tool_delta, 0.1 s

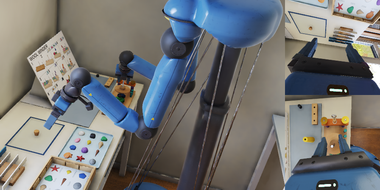R 36 942 1760, 2 85 53, 100 0 -3, 39. L -223 824 1154, -42 90 9, -20 0 -98, 94. Base. Camera 1071, 8 50 86, 99 -15 0

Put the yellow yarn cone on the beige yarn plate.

R547491502500500500500 L500500500 B500500500
